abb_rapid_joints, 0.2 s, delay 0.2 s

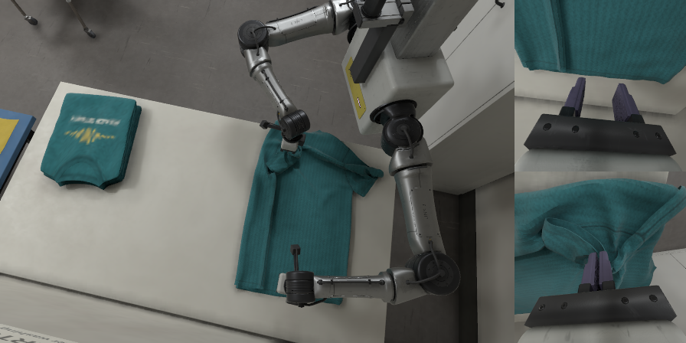R joints 83 -1 -97 109 81 -86 -48, 320 119 68, 0 0 -100, -34 -94 0, 3. L joints 71 90 -76 98 90 -85 78, 397 594 108, 0 0 -100, -94 34 0, 46. Torso joints 237. Base. Camera 534 575 1138, -8 -33 -94, -99 14 3
T_ROB_R: MoveAbsJ [83.2,-1.5,-96.6,109.5,81.3,-86.4,-48.4], vmax, fine, tool0;
T_ROB_R: g_MoveTo 3.3;
T_ROB_L: MoveAbsJ [71.0,89.9,-76.3,97.8,89.5,-84.8,77.8], vmax, fine, tool0;
T_ROB_L: g_MoveTo 45.6;
Set_torso [236.7];
Set_base [0.0,0.0,0.0];

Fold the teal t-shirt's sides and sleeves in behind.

T_ROB_R: MoveAbsJ [86.8,-2.8,-92.6,109.9,86.2,-89.0,-47.3], vmax, fine, tool0;
T_ROB_R: g_MoveTo 4.7;
